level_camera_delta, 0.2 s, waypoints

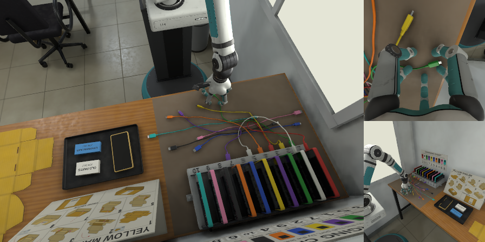R 140 764 447, 0 100 0, 62 0 79, 61, tips 0 -39 147, 36 -12 147, 23 31 147, -23 31 147, -37 -12 147. Base. Camera 1599, -2 92 39, 100 2 0

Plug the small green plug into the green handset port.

R500499500500500500501t500500500i500500500m500499500r499500500l500500500
